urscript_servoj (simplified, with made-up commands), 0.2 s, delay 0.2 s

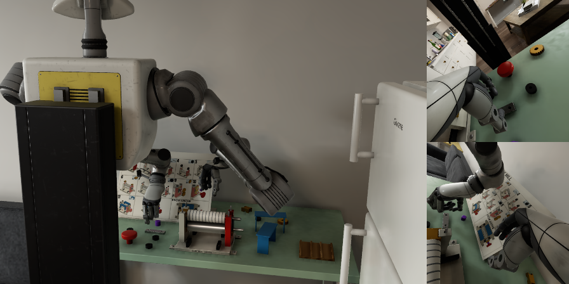R joints 11 40 -23 117 52 -63 -8, 552 -217 169, 3 13 -99, 68 72 12, 45, tips 14 20 134, 25 82 136, 7 82 135, -11 82 132. L joints 52 14 -71 74 89 -92 -111, 479 3 48, -1 0 -100, 100 7 0, 19, tips 16 -26 122, 17 -76 123, 7 -47 80, -11 -43 71. Torso joints 924. Base. Camera -1015 -509 707, 96 17 -21, 18 -98 1
right: servoj([0.1934, 0.6914, -0.4027, 2.0461, 0.9064, -1.1009, -0.1355])
right: rq_move(144)
right: set_thumb([0.014, 0.020, 0.134])
right: set_index([0.025, 0.082, 0.136])
right: set_middle([0.007, 0.082, 0.135])
right: set_ring([-0.011, 0.082, 0.132])
left: servoj([0.9041, 0.2482, -1.2437, 1.2861, 1.5530, -1.6136, -1.9311])
left: rq_move(207)
left: set_thumb([0.016, -0.026, 0.122])
left: set_index([0.017, -0.076, 0.123])
left: set_middle([0.007, -0.047, 0.080])
left: set_ring([-0.011, -0.043, 0.071])
set_torso([0.924])
set_base([0.000, 0.000, 0.0000])

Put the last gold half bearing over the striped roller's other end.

right: servoj([0.2148, 0.6042, -0.3438, 1.9482, 0.7064, -1.0994, 0.0851])
right: rq_move(142)
left: servoj([0.9242, 0.1302, -1.2945, 1.1107, 1.5185, -1.6229, -2.0930])
left: rq_move(208)
left: set_thumb([0.015, -0.026, 0.122])
left: set_middle([0.006, -0.047, 0.081])
left: set_ring([-0.010, -0.043, 0.072])
set_base([0.000, 0.000, -0.0003])
